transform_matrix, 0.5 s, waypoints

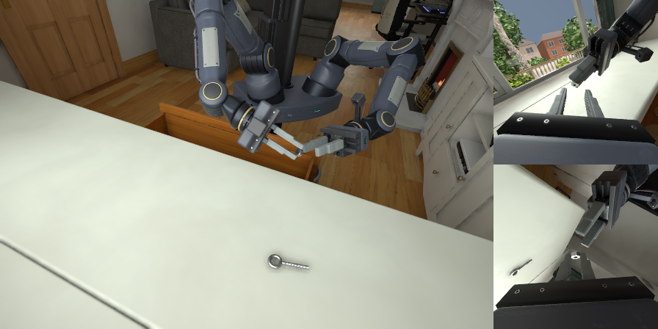R 596 -341 368, 74 61 -28, -18 58 80, 17. L 594 -286 356, 14 -99 -4, -91 -11 -40, 34. Camera 944 -618 694, -68 31 -66, 37 93 6
right matrix: -0.651 -0.179 0.737 0.596 0.537 0.578 0.615 -0.341 -0.536 0.796 -0.280 0.368; gripper: 0.017
left matrix: -0.395 -0.908 0.137 0.594 -0.091 -0.110 -0.990 -0.286 0.914 -0.403 -0.039 0.356; gripper: 0.034

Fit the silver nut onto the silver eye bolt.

right matrix: -0.651 -0.179 0.737 0.596 0.537 0.578 0.615 -0.341 -0.536 0.796 -0.281 0.368; gripper: 0.000
left matrix: -0.395 -0.908 0.137 0.599 -0.091 -0.110 -0.990 -0.320 0.914 -0.404 -0.039 0.355
